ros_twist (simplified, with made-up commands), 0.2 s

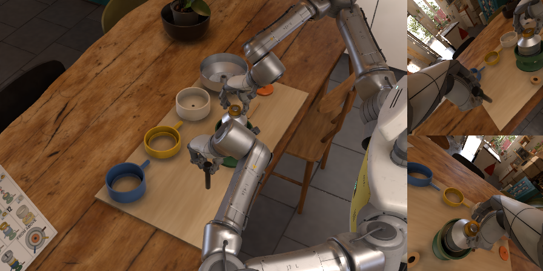R 537 -287 238, -2 -1 -100, 93 -37 -1, 47, tips 13 19 134, 26 83 135, 7 82 135, -11 43 71. L 549 32 304, -1 0 -100, -87 50 0, 20, tips 15 -30 134, 26 -66 135, 7 -66 135, -11 -47 60. Base. Camera 314 924 1396, 18 -67 -72, -97 -25 -1

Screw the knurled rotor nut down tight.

right_twist: {linear: {x: -0.002, y: 0.003, z: -0.002}, angular: {x: 0.00, y: 0.02, z: 1.90}}
right_gripper: {position: 0.043}
right_thumb: {thumb_x: 0.000, thumb_y: 0.000, thumb_z: 0.000}
right_index: {index_x: 0.000, index_y: 0.000, index_z: 0.000}
right_middle: {middle_x: 0.000, middle_y: -0.005, middle_z: 0.002}
right_ring: {ring_x: 0.005, ring_y: -0.001, ring_z: 0.003}
left_twist: {linear: {x: -0.001, y: -0.002, z: 0.000}, angular: {x: 0.00, y: 0.00, z: 0.00}}
left_gripper: {position: 0.005}
left_thumb: {thumb_x: 0.000, thumb_y: 0.000, thumb_z: 0.000}
left_index: {index_x: 0.000, index_y: 0.000, index_z: 0.000}
left_middle: {middle_x: 0.000, middle_y: 0.000, middle_z: 0.000}
left_ring: {ring_x: 0.000, ring_y: 0.000, ring_z: 0.000}
cmd_vel: {linear: {x: 0.000, y: 0.000}, angular: {z: 0.00}}
